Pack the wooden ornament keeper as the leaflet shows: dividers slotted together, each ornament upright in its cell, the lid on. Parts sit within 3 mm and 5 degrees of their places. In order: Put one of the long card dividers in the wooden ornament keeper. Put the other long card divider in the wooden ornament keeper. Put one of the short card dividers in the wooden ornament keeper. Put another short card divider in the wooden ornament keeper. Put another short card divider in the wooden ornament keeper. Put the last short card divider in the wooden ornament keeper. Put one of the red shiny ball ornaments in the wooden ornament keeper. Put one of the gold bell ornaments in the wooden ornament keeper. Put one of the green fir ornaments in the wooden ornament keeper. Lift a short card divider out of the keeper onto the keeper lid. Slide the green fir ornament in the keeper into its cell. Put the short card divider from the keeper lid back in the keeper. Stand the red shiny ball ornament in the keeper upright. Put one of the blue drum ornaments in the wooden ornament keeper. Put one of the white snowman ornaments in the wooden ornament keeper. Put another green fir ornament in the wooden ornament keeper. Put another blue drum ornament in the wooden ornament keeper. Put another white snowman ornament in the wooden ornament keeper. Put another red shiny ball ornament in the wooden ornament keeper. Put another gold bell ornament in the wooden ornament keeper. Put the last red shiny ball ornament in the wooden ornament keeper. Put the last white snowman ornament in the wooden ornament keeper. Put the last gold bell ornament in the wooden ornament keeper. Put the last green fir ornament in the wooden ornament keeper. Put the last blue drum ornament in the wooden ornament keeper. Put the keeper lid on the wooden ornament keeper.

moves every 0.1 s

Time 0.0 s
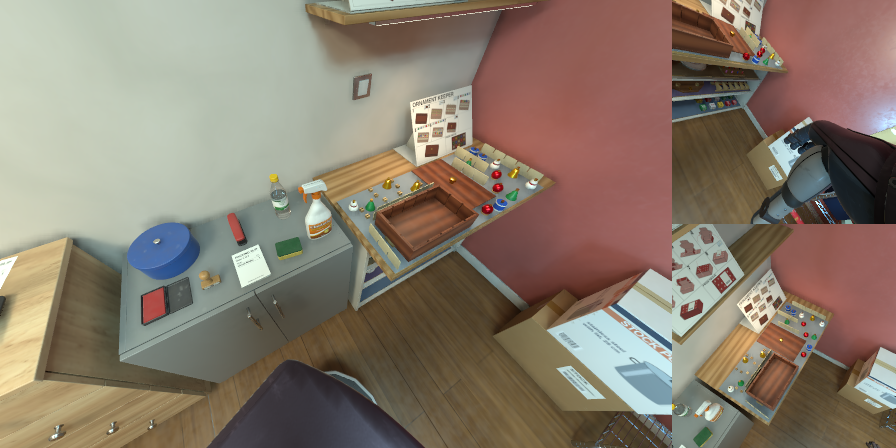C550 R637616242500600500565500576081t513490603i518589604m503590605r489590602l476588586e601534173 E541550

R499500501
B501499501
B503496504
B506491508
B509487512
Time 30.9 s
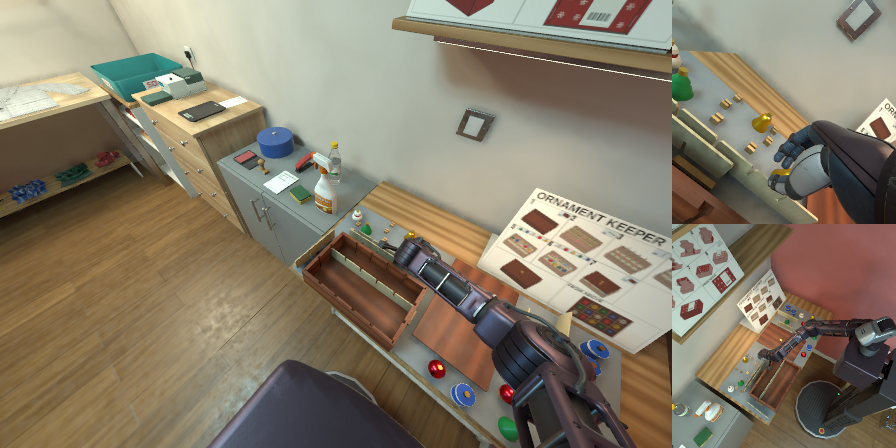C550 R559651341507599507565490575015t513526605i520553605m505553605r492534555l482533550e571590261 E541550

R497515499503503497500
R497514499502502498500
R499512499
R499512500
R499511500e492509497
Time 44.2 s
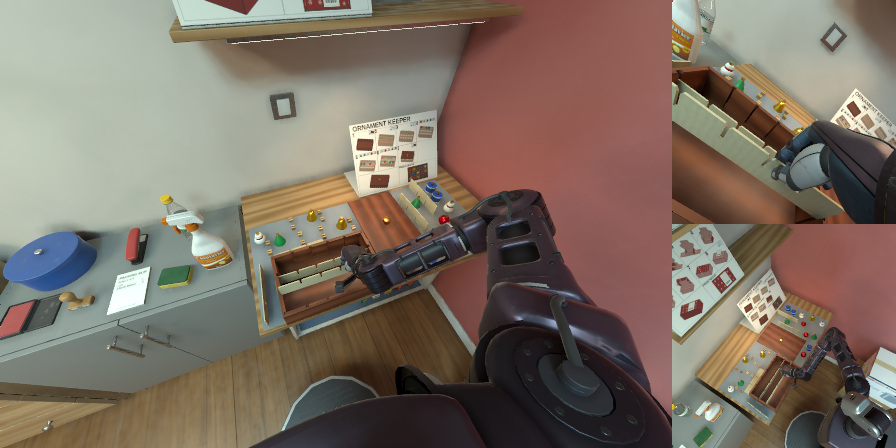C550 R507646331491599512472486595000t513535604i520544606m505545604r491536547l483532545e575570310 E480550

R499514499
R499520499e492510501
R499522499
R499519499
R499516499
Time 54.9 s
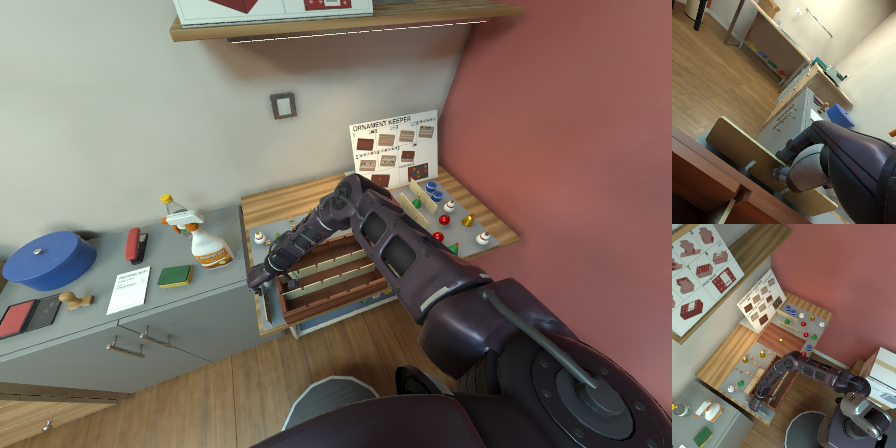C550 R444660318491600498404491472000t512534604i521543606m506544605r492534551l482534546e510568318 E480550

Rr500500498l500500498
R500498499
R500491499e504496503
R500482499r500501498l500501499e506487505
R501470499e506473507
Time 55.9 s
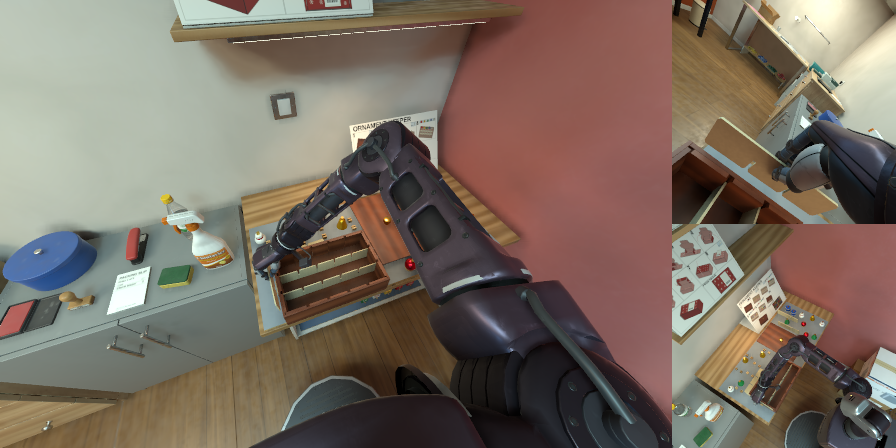C550 R454639320491600498405491470000t512534604i521543606m506544605r492535548l482535543e522548323 E480550

R550494512499496500500
R544499510499497500500
R529504507500498500500
R516508503500498500500
R505507500
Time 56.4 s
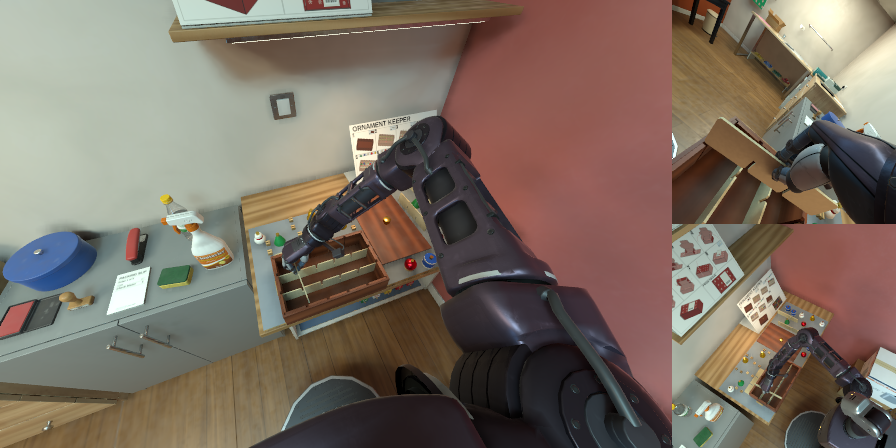C550 R471639325490599497407490466000t512534604i521543606m506544605r492535548l482535543e536547324 E480550

hold
R500500499
hold
Rt508537475r500501499l500501499
Rl502497502
Rm498480487
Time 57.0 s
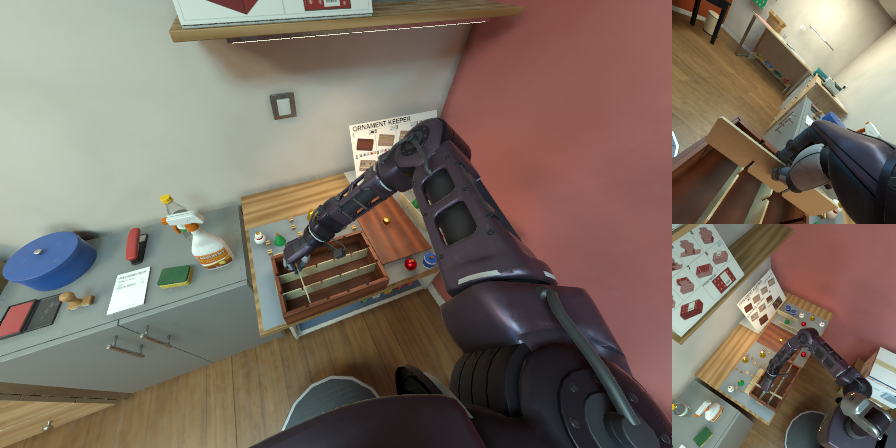C550 R472640325490599496407490465000t513534604i521543606m506544605r492536547l482535543e537548324 E480550

hold
hold
hold
hold
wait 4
R498502499499503502500
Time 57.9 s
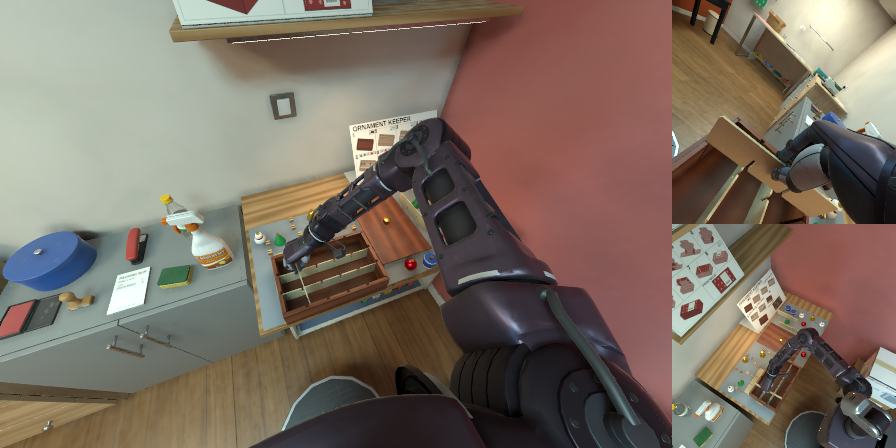C550 R472640325490599496407489465000t513534604i521543606m505544605r492536547l483532545e537548324 E480550

R498505499498506504500
hold
R500501500
hold
hold
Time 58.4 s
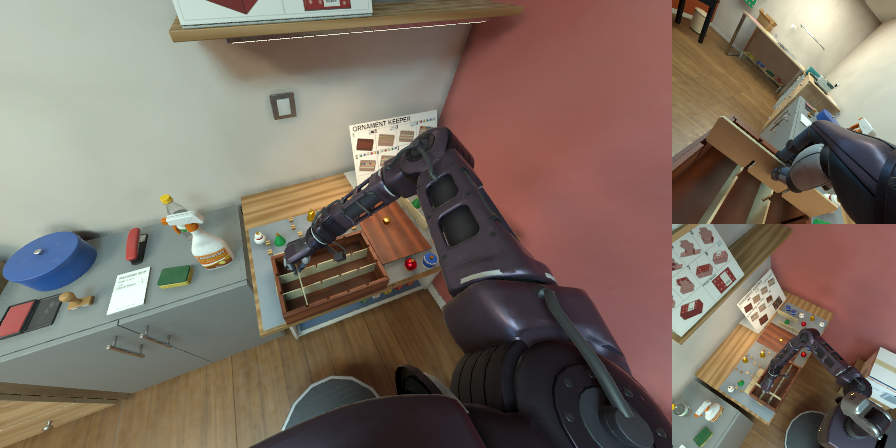C550 R472642326487599495406486470000t513534604i521543606m505544605r492536547l483532545e540551324 E480550

hold
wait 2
R500503498
R500506498500500501500
R500507499
R500507499
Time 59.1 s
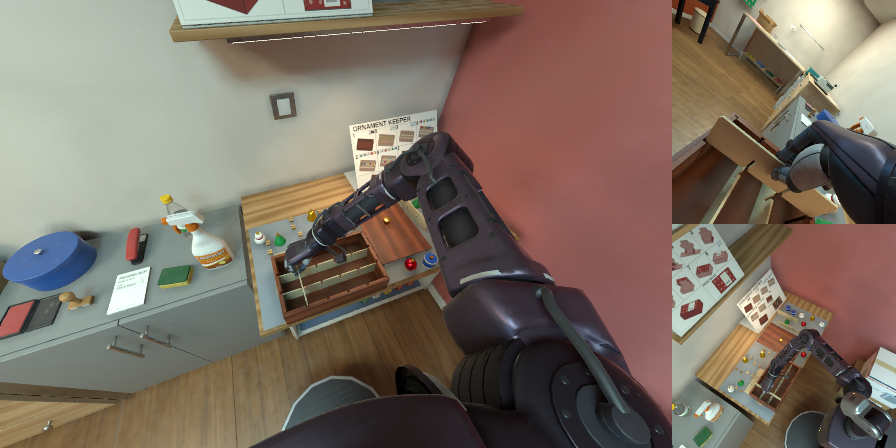C550 R472644325486599495406485470000t513534604i521543606m505544605r492536547l483532545e540554324 E480550

R499507499
R499507498
R499507498
R499507499
R500507499
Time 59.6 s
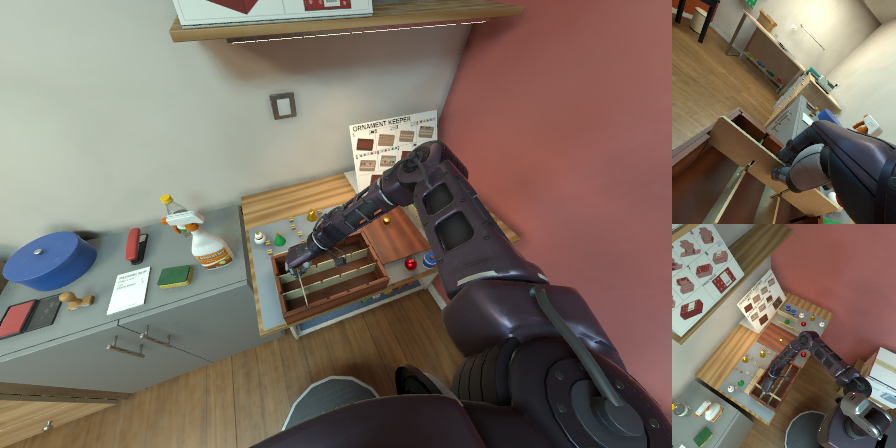C550 R472647325486599495406485470000t513534604i521543606m505544605r492536547l483532545e539557324 E480550

R500506499
R500504499
R499501499
hold
hold
hold
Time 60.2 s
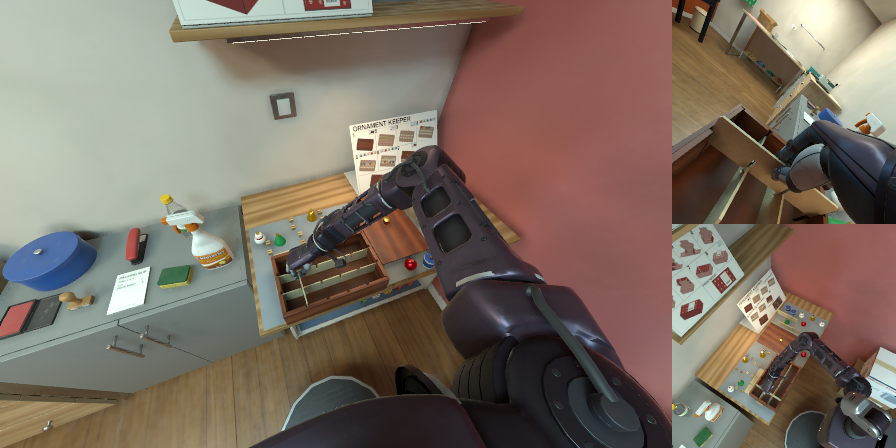C550 R472649325486599495406485470000t513534604i521543606m505544605r492536547l483532545e539559324 E480550

R499508499
R499516499
R499520498500500499500
R499518499
R499514499
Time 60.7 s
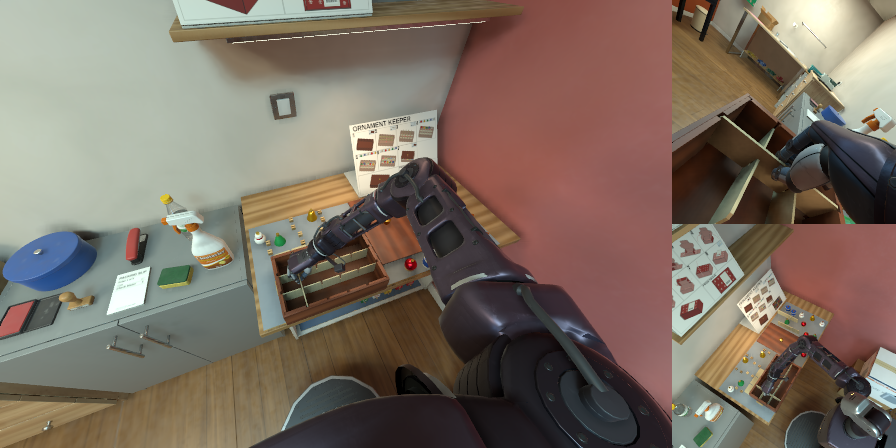C550 R472656325486599495406485470000t513534604i521543606m505544605r492536547l483532545e537565323 E480550

R500509499
R500504498
hold
hold
Rt505530483i494483492m499485491l500500501
Rt502511496i498494498m500494497l499500500
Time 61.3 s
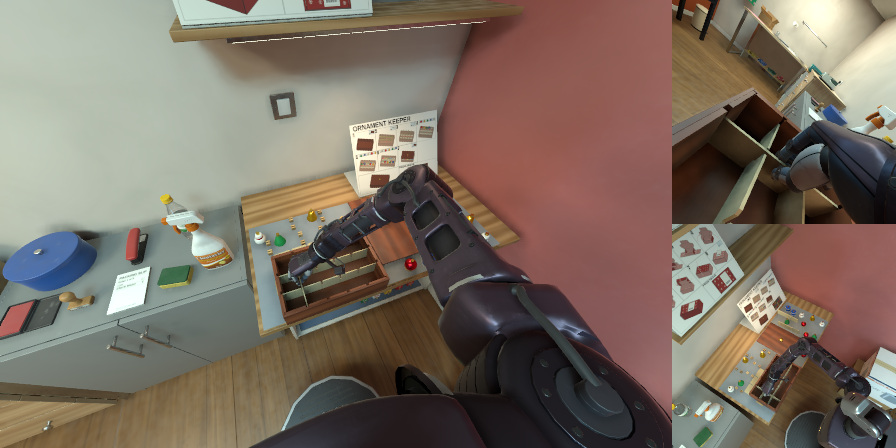C550 R472659325486599495406486470000t513534604i521543606m505544605r492536547l483532545e537567322 E480550

Rt500499500i500501500m500501500l500500499
Rt500497500i500504500m500503500l501500500
Rt500496500i501506500m500505500l501500500
Rt500493500i500512500m500509500r500499503l500500501
Rt500493500i499510498m500507500l500501503
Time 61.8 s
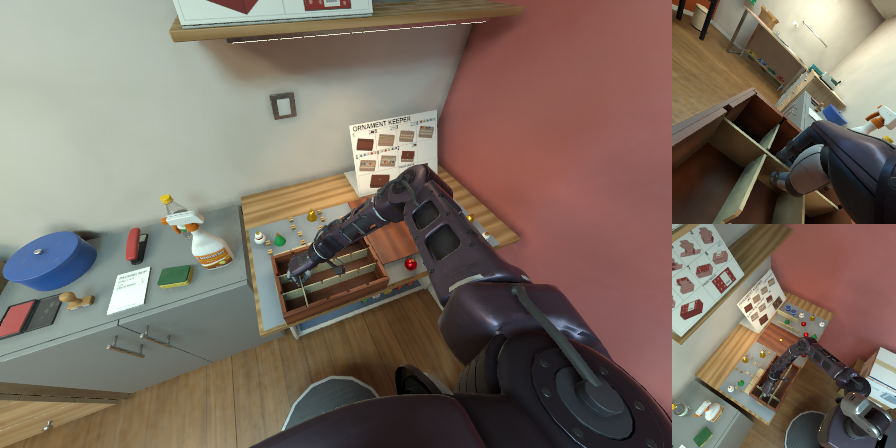C550 R472659325487599495406486471008t512528604i521548607m505550606r492535547l483531545e537567322 E480550

Rt500497500i499509499m500504500r500499506l500500503
Ri500502499r500500504l500500502
Rt500501500r500500502l500500501
Ri500498500r499500502
Rl500501501
hold
Rr500500501
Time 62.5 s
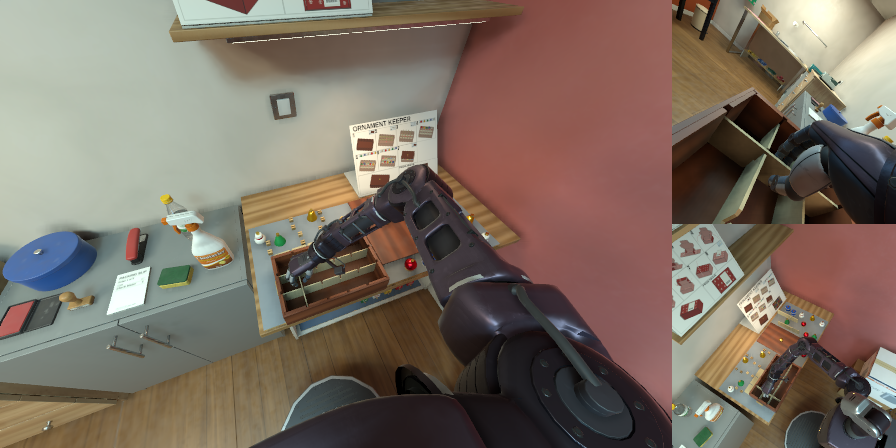C550 R472659325486599495406486470016t512525604i520553605m505553606r491535555l482532549e537567322 E480550

Rl500500501
hold
R499494499r500499501
R500485499
R500472499
R500460499
R499459498499500500500
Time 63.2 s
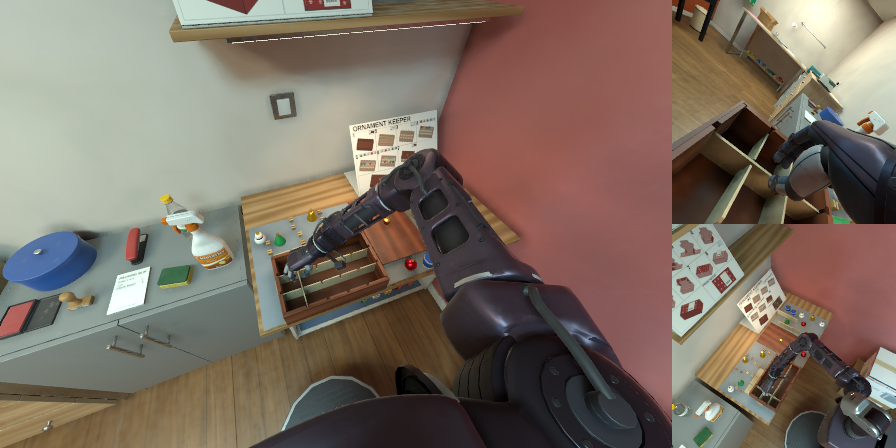C550 R472651325486599495406486471016t512525604i520553605m505553606r491534556l482532550e539558324 E480550

R499466499
R499480499
R499491499
hold
hold
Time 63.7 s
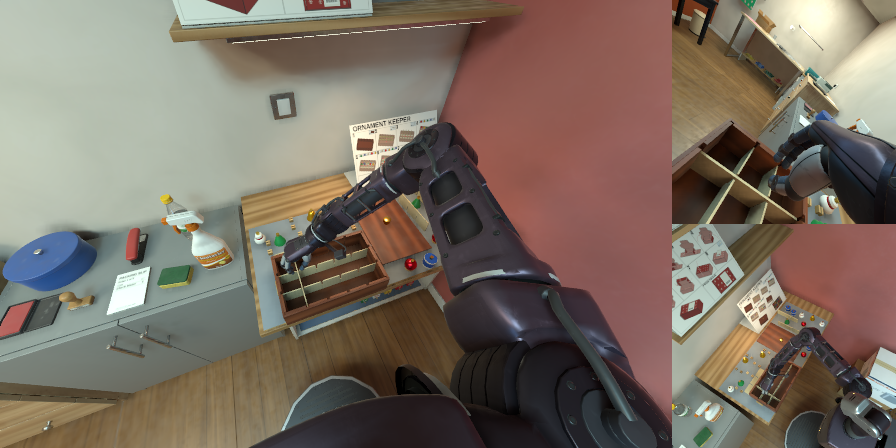C550 R472639325486599494406485471016t512525604i520553605m505553606r491534556l482532550e540550324 E480550

B501500500
B508502497
B520506493
R498500501 B534509489
B545512486
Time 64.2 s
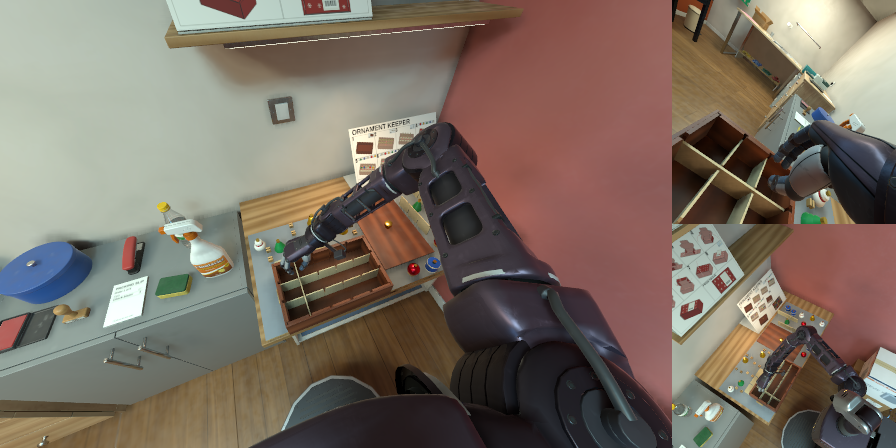C550 R471639326486599495406485471016t512525604i520553605m505553606r491534556l482532550e540550324 E480550

R497502504 B551514484
B551514484
B549512484
B541510487
B528508491
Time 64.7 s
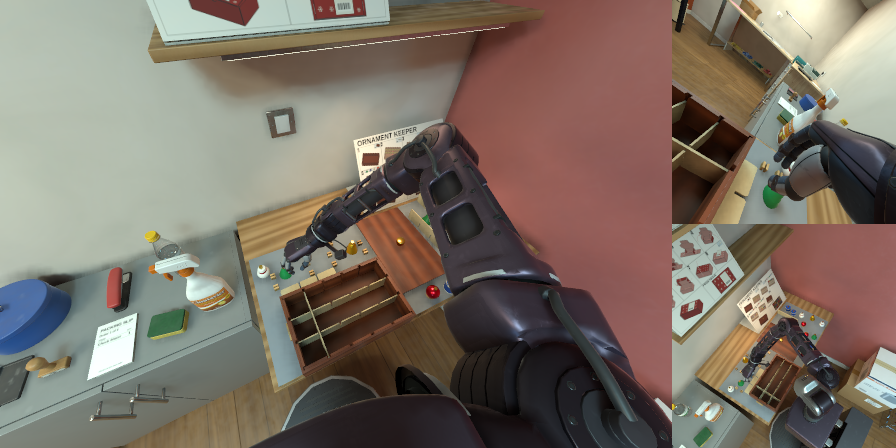C550 R472640325486599494405485471016t512525604i520553605m505553606r491534556l482532550e542549322 E480550

B513504496
hold
hold
hold
hold
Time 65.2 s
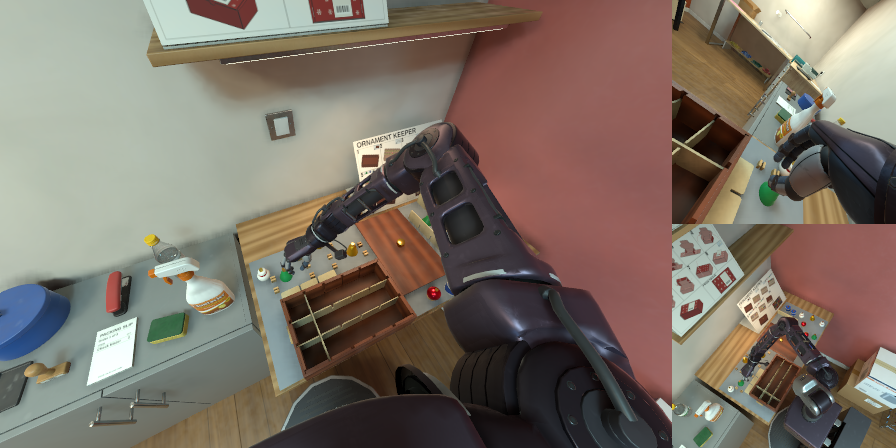C550 R472639326486599495406485471016t512525604i520553605m505553606r491534556l482532550e540550325 E480550

hold
hold
hold
hold
hold
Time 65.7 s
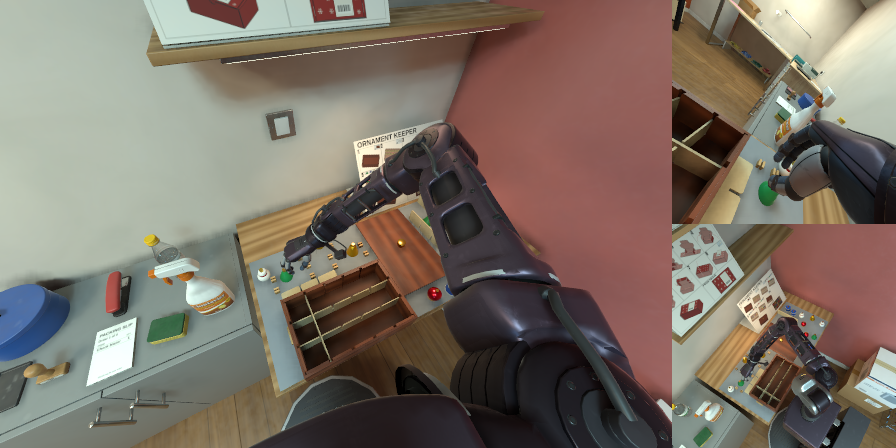C550 R472639325486599494406485471016t512525604i520553605m505553606r491534556l482532550e540550324 E480550

hold
hold
Rt500498501i500503501m500499499
Rt500490502i499513502m499491492
Rt500477501i498526501m499483476
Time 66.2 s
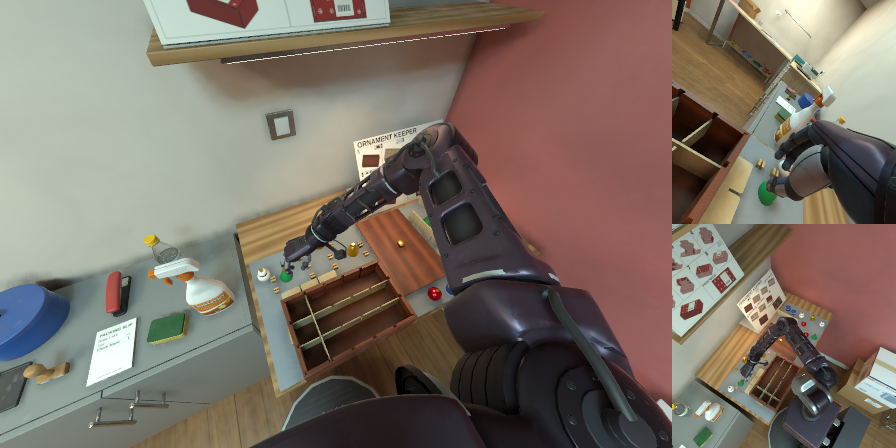C550 R472639325486599494406485471023t512519606i520562607m505547600r491534556l482532550e540550324 E480550

Rt500470499i495529498m500485465
Rt500475497i495522496m501494469
Ri495511497m501500485
Rm500500495
Rm500500497
hold
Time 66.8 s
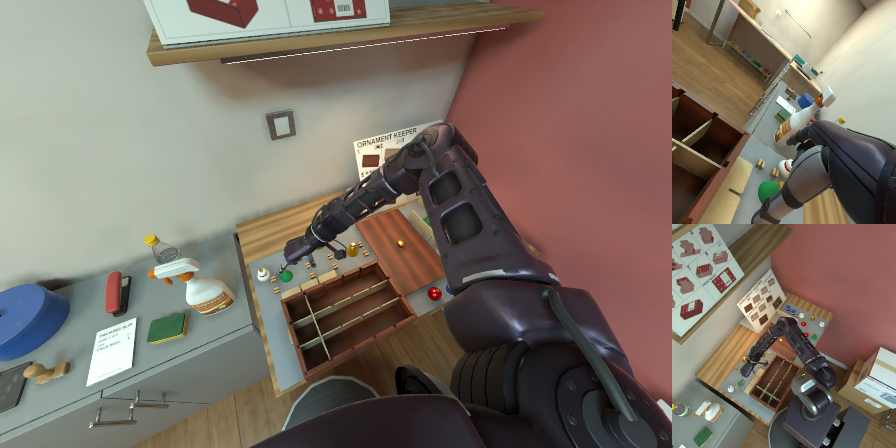C550 R472639325486599494406485471060t512490603i513589604m505536564r491534556l482532550e540550324 E480550

R499495499501500499500
R499489499501500498500
R499482498502500497500
R499476498502500496500
R499477498502500496500
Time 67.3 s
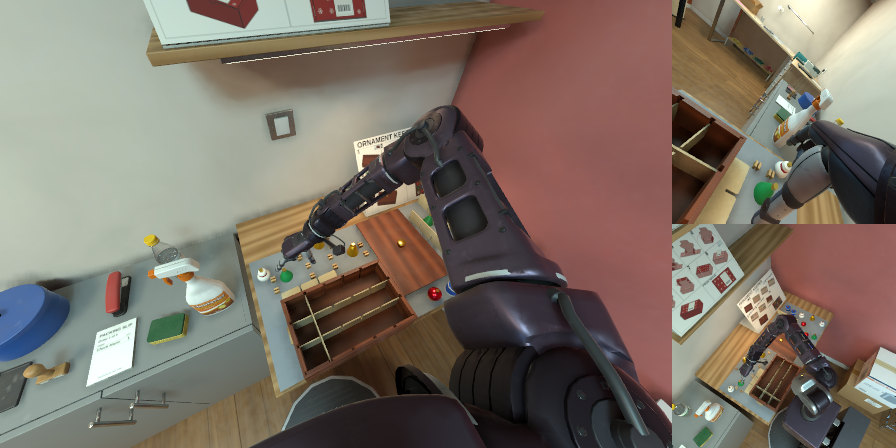C550 R472634325489599496405488471061t512490603i513589604m505536563r491534556l482532550e539542324 E480550

R499482499502500496500e497479497
R499490499
R499495499
hold
hold
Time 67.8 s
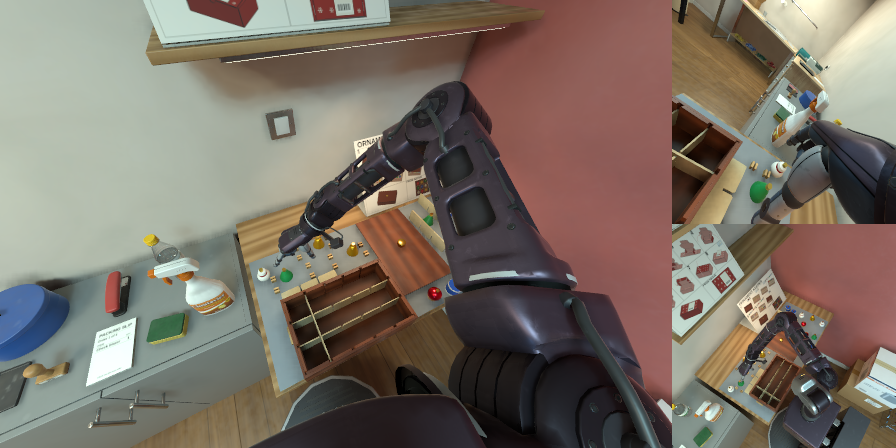C550 R472628325493600498405493470061t512490603i513589604m505536563r491534556l482532550e538536323 E480550

hold
R499499499
R497499502502501502500
R495497508504503504500
R493496514506504506500e506505501
R492495520509506507500e508503500
R492494527512509507500e511505500
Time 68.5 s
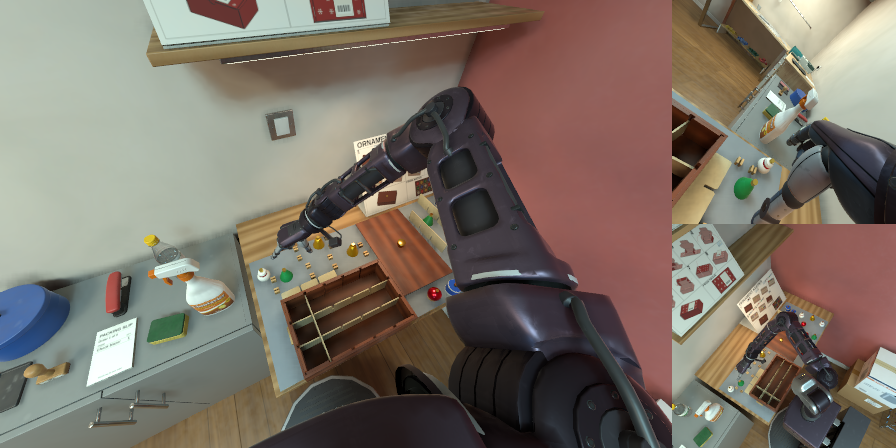C550 R470627330487599504404489474061t512490603i513589604m505536563r491534556l482532550e540538323 E480550

R497494532513511505500e515509500
R503494537515512503500e517511500
R510496540515513500500e519511499
R519498539514514496500e521511498
R528501536512513491500e523512497
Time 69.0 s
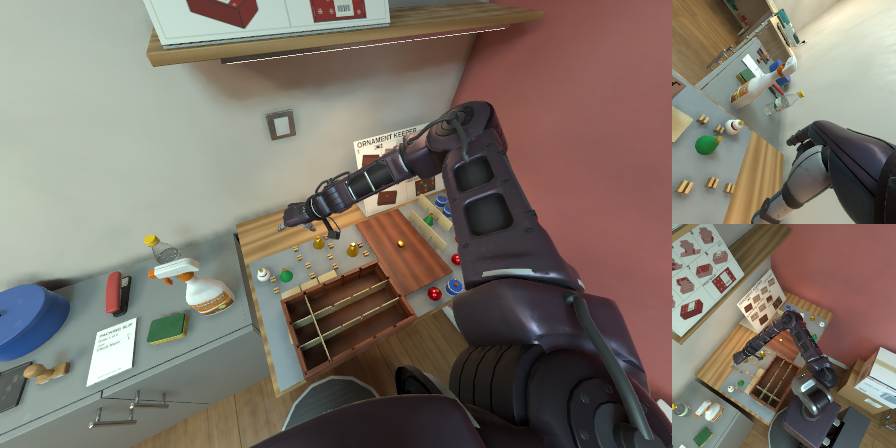C550 R472624351488594533401489493061t512490603i513589604m505536563r491534556l482532550e548542323 E480550

R536504529508511487500e525514496
R541506520503508484500e525514495
R544508511498504483500e524512494
R543508501493499483500e523510493
R540507491489495486500e522509493
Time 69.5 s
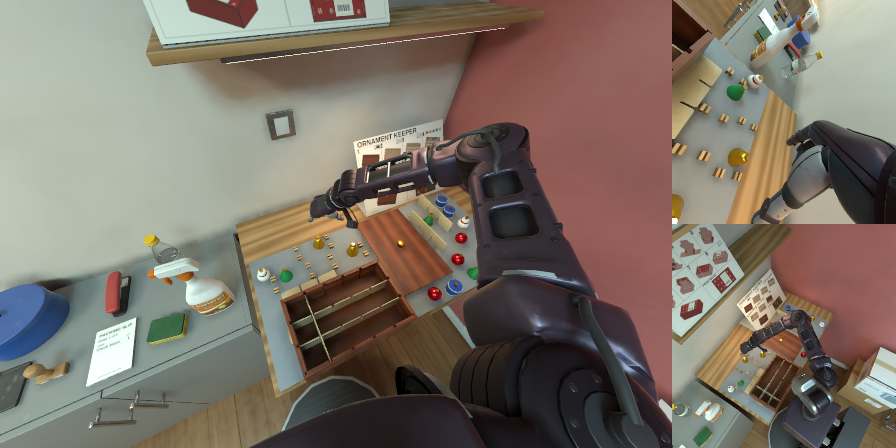C550 R494628361516592535401516504061t512490603i513589604m505536563r491534556l482532550e560548320 E480550

R534504483486491489500e520508493
R529500479484488494500e520508492
R523496476484486498500
R517493476485485502500
R512491477487485505500
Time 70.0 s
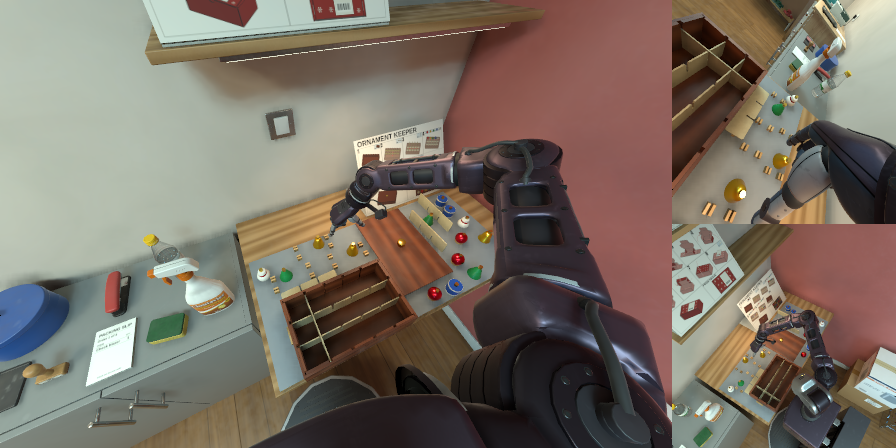C550 R507628351520597516405523481061t512490603i513589604m505536563r491534556l482532550e570552316 E480550

R507489481489487507500
R505489484491489508500e508502496
R503491488493491507500
R501493491496494505500
R500496495498497503500
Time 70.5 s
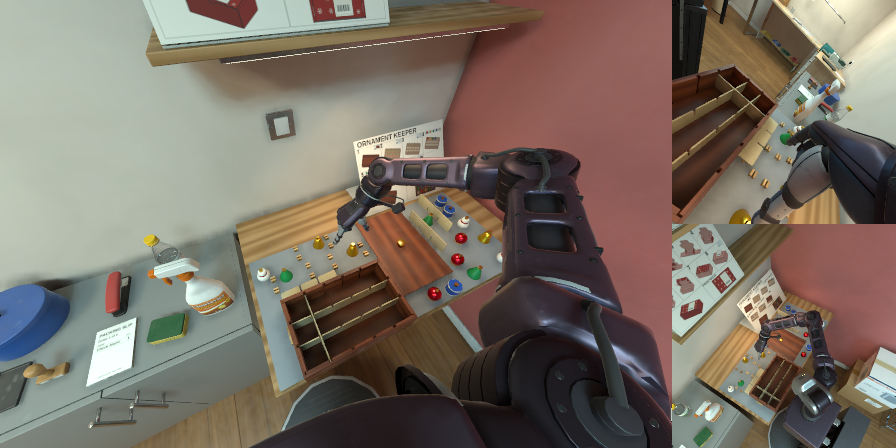C550 R510623343506600503409507459061t512490603i513589604m505536563r491534556l482532550e574553314 E480550

hold
hold
R499509498t500503501i500497501
R499520498t501509500i500490499
R500534499500499500500t500511496i500489496
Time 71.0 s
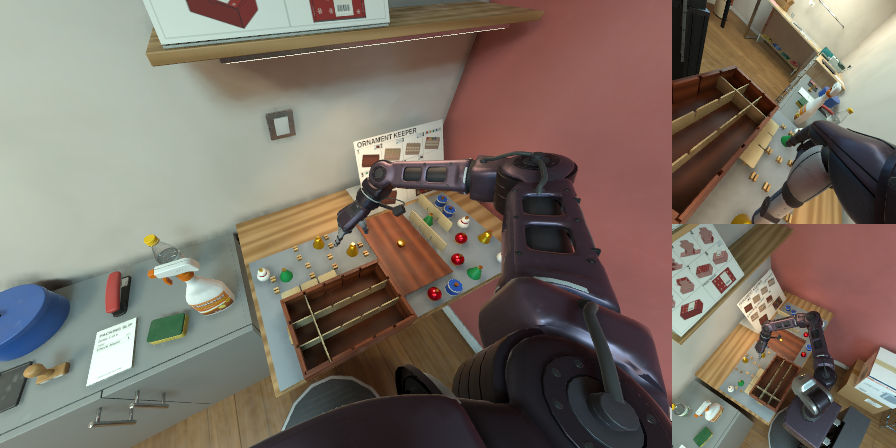C550 R510627342505600502409505458054t512494604i513584605m505536563r491534556l482532550e574555314 E480550

R500543499t500512491i500491493
R500544499t500504494i500496494e488522503
R499539499t500503495i500498496e487519503
R499534499t500506499i500494499m500500499r500500499
R500532498500500499500t500501498i500499499m500501500r501500500
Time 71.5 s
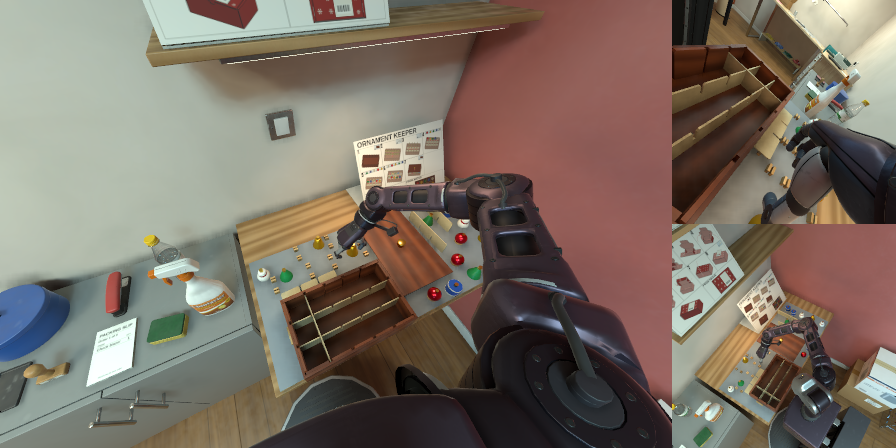C550 R510647342504600502410505457036t513506596i513573597m505536562r491534555l482532550e568566315 E480550

R500527498i500501499r501500500
R499521499r500500501
R499511499i500501499r499500500
Rm500499500
hold
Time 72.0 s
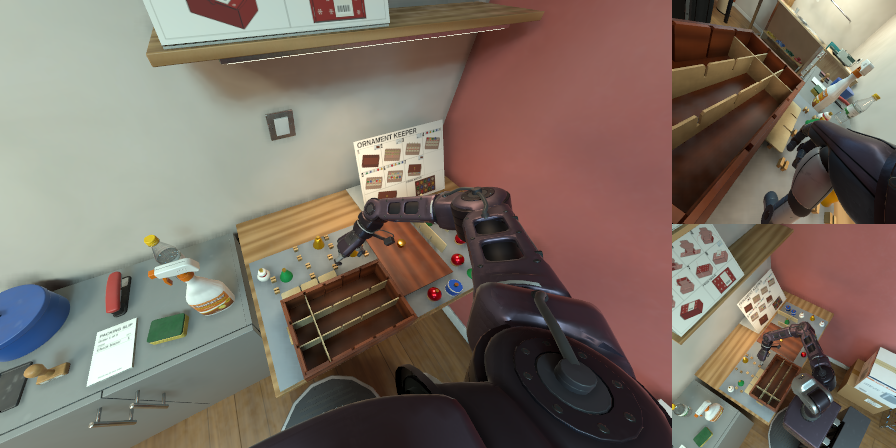C550 R511656342505600502410505457037t513505595i513573596m505536563r491534555l482532550e565572315 E480550

hold
R500500499
hold
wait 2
R492502496499500503500
R485506492498500506500
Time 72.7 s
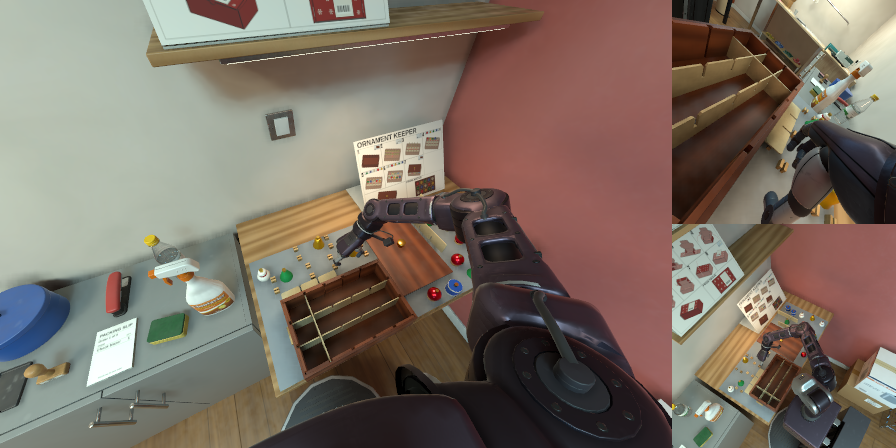C550 R509657341503600501410503457037t513505595i513573596m505536563r491534555l482532550e564573315 E480550

R480510489497500508500
R477511489497500509500
R476511488496500510500
R478511489496501509500e489517497
R482512491497501506500
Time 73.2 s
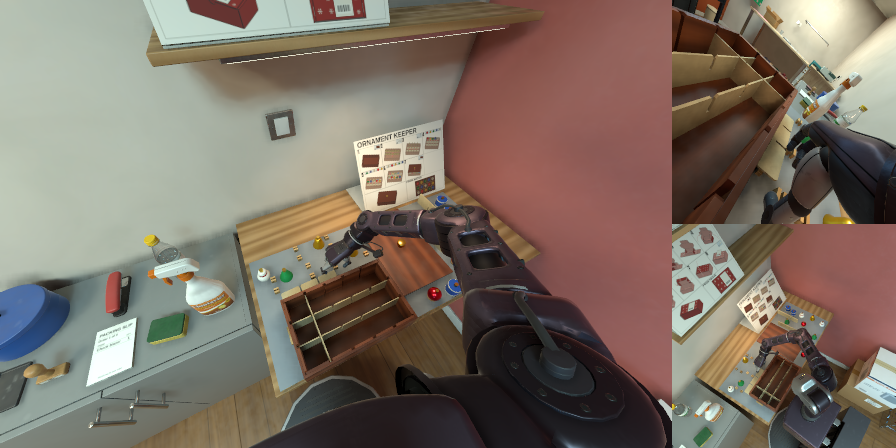C550 R499662337489599495410487458037t513505595i513573596m505536563r491534555l482532550e560582313 E480550

R486513493499500503500
R490512494
R490511495
R490507494
R488503493
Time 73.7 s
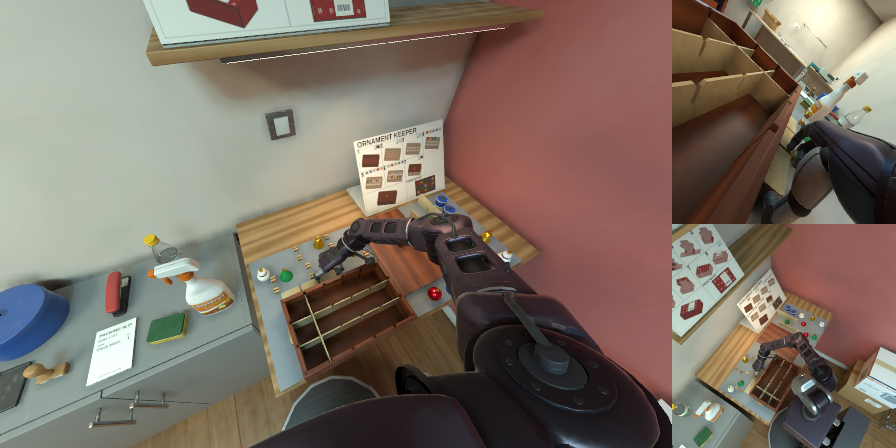C550 R492668334486599493410484458037t513505595i513573596m505536563r491534555l482532550e554587312 E480550

R487501493
R487501493
R488501493
R488501494
R487501493
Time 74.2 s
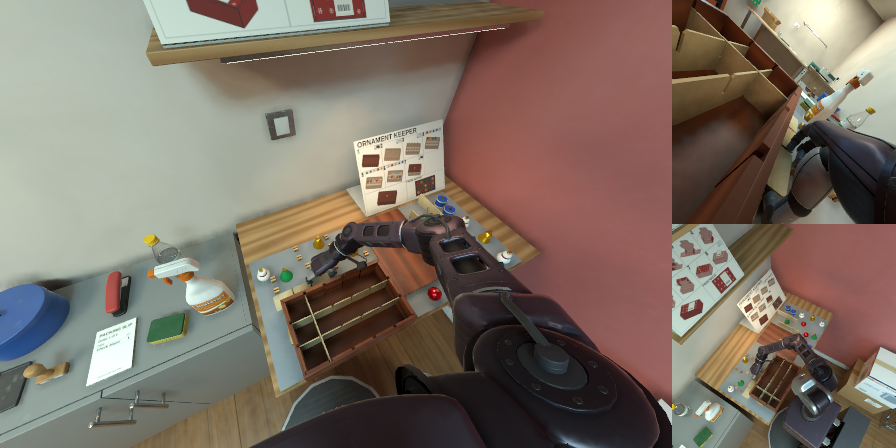C550 R487668331486599494410485458037t513505595i513573596m505536563r491534555l482532550e552588312 E480550

R487500493
R487500493e493499502
R487500494e492499502
R487501494e493500501
R487501493e493502500
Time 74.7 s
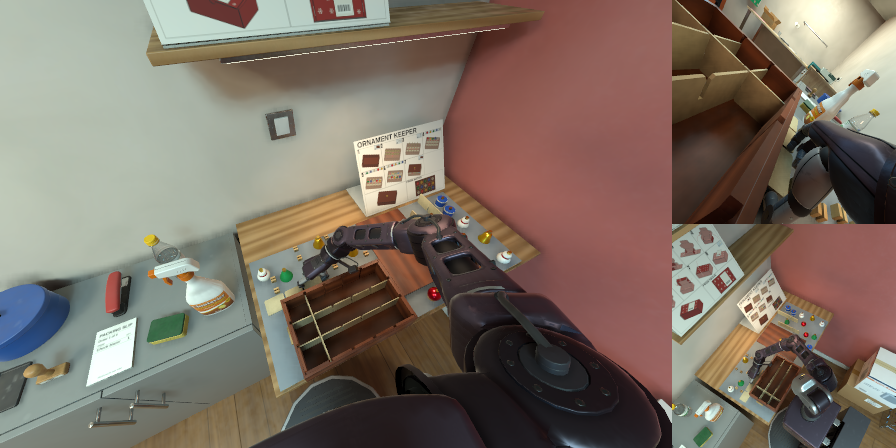C550 R480669328486599494410485458038t513505595i513573596m505536563r491534555l482532550e548588313 E480550

R487500493e493501500
R487500493e493501500
R486500493e493501501
R486501493e492501501
R486500492
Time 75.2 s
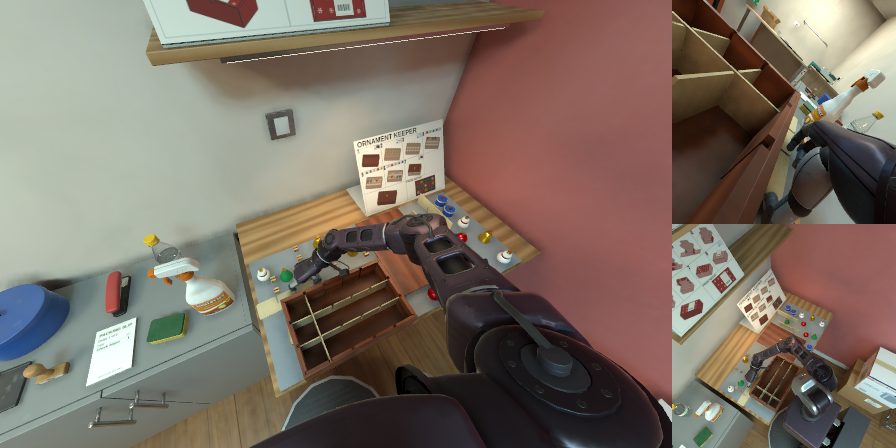C550 R474669325486599494410485458038t513505595i513573596m505536563r491534555l482532550e544588314 E480550

R485500492t500501500
R485500492
R486500493
R487500493
R488500494
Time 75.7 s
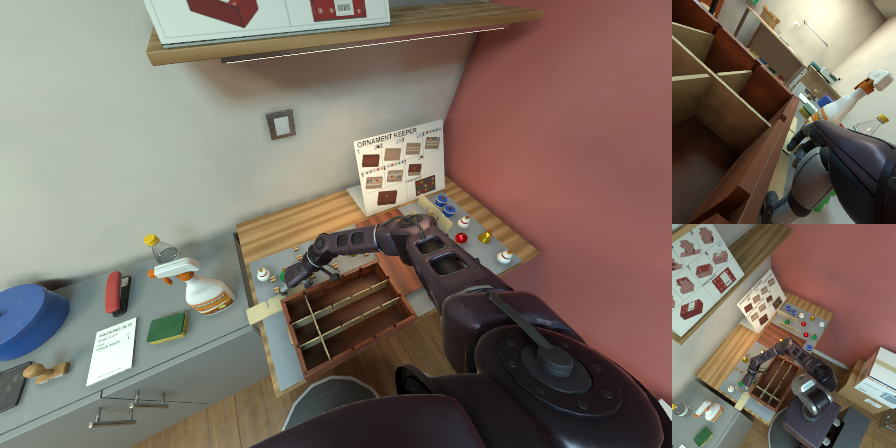C550 R467669322486599494410485458037t513506595i513573596m505536563r491534555l482532550e540589314 E480550

R492500496
hold
R501496500
R503491501
R503484501
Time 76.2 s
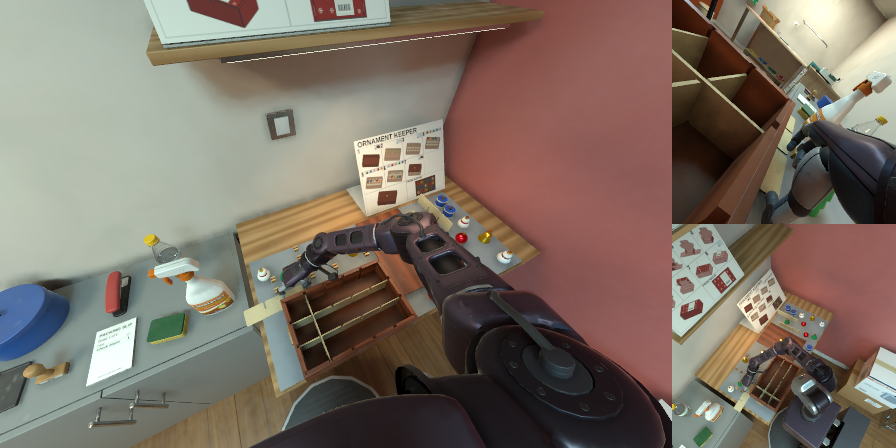C550 R466667322486599494410485458037t513506595i513573596m505536563r491534555l482532550e540588314 E480550

R501480499
R499479499e506482508
R498482498
R499489499
hold
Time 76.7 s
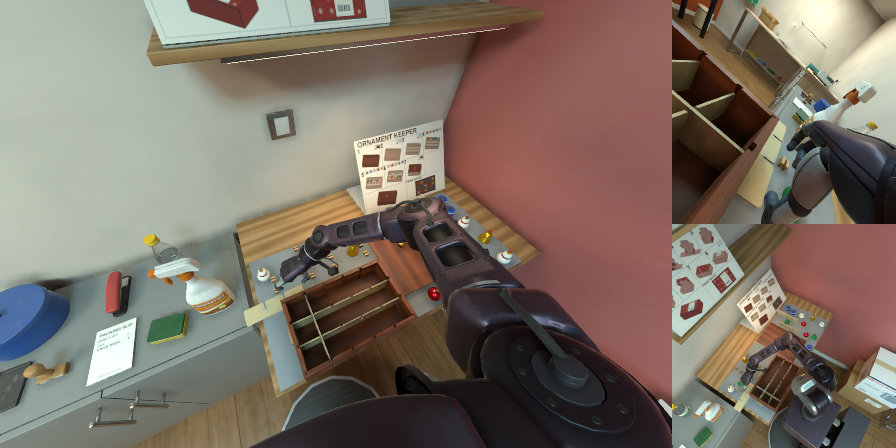C550 R467659322486599494410485458037t513506595i513573596m505536563r491534555l482532550e543581317 E480550

hold
R499499499
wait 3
R501507498
R503514497
R504519496
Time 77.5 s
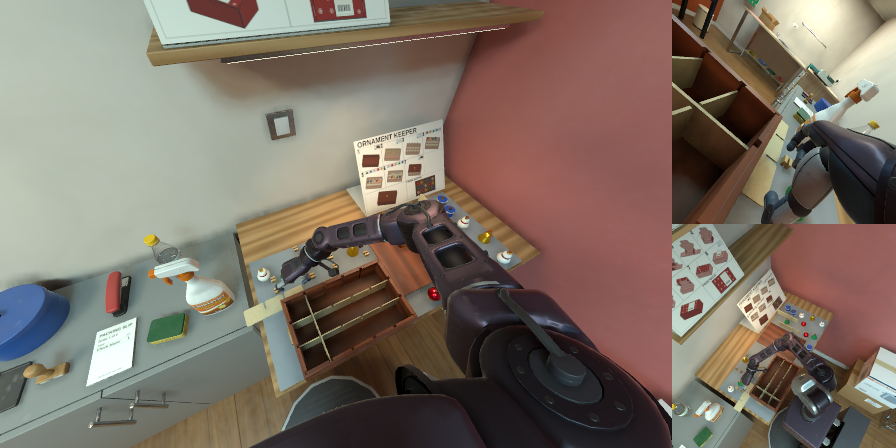C550 R467660321486599494411485458037t513506595i513573596m505536563r491534555l482532550e543583316 E480550

R504519496
R503517497
R500513497
R496507497
R492504496
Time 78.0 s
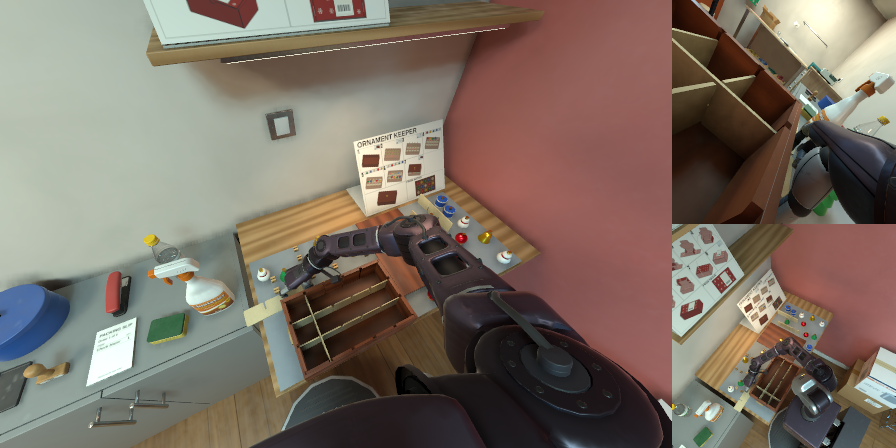C550 R468669320486599493411484458037t513506595i513573596m505536563r491534555l482532550e541589313 E480550

R491502495
R490501494t500499500
R489501494
R488501494e492500500
R489501494e492500500
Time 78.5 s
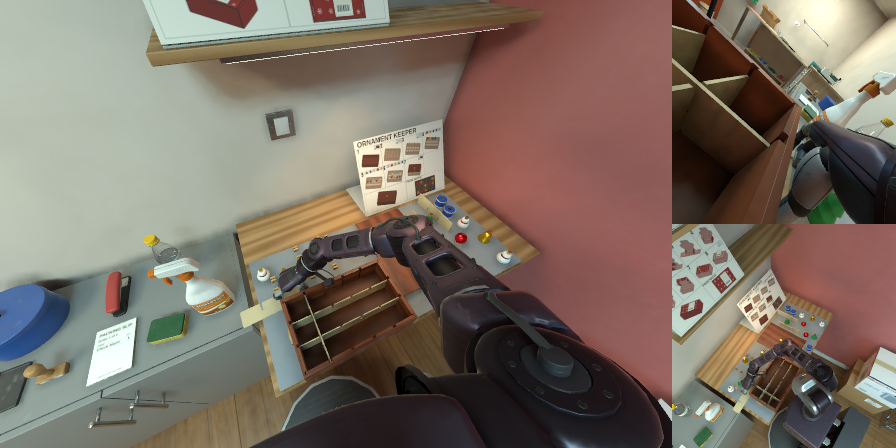C550 R464669319486599494410485458038t513504594i513573596m505536563r491534555l482532550e537589314 E480550

R490501494500500501500t500501501e493500500
R494501496e496501499
Re499501499
R500498499t500502500
R502495500
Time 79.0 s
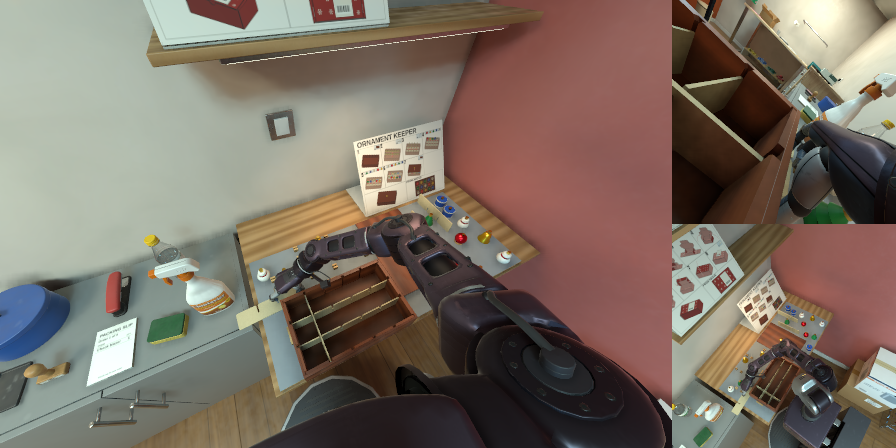C550 R461669317486599494410484458038t513505595i513573596m505536563r491534555l482532550e536588314 E480550

R502489501
R501484501
R499478501
R498476501t500499500
R498478501
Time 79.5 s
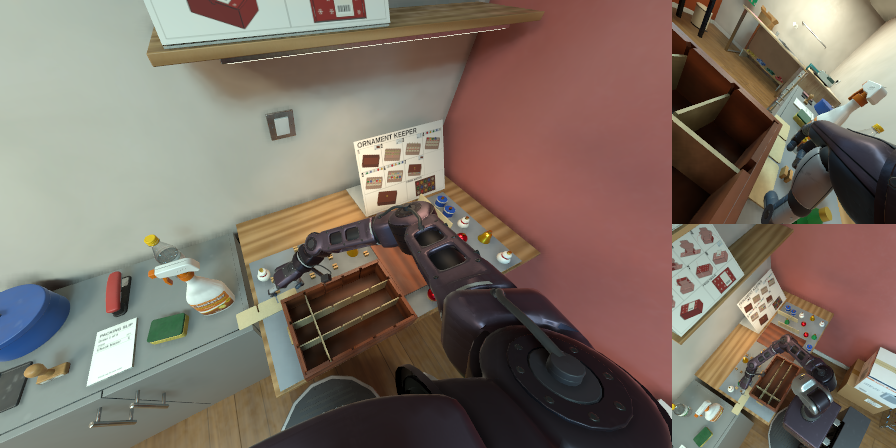C550 R462660318485599494410484458037t513506595i513573596m505536563r491534555l482532550e539582317 E480550

R498484500
R499491500
hold
hold
hold
hold
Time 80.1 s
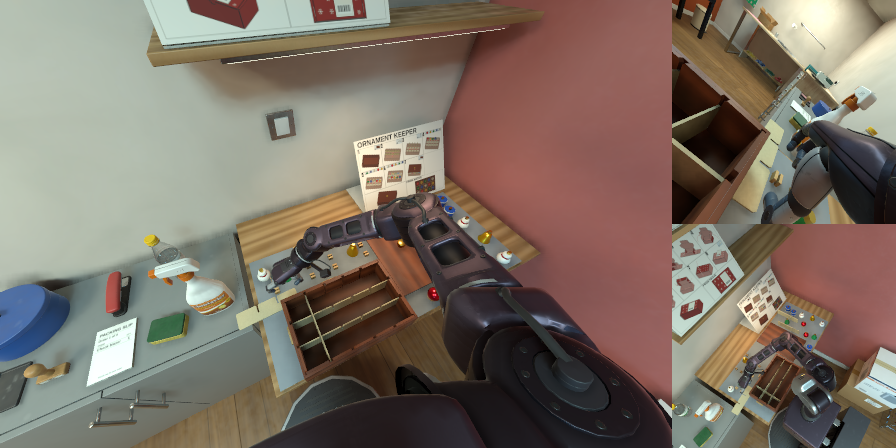C550 R461656319485599494411484458038t513505595i513573596m505536563r491534555l482532550e540579318 E480550

Re503504498
Re506511495
R499500498e507515493
Re507517491
R499498499e507516491
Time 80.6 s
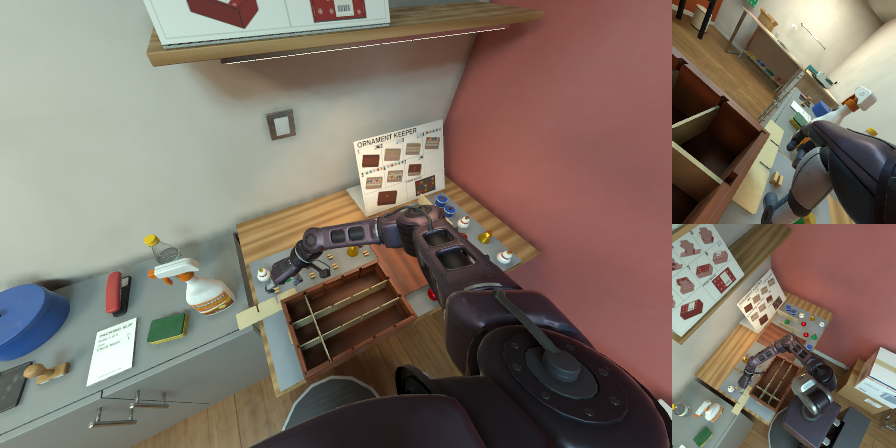C550 R461656318485599494411484458038t513505595i513573596m505536563r491534555l482532550e542584316 E480550

R500492499e507506496
R499484499
R496477497500504499500
R494476495500508498500
R494483495500515498500
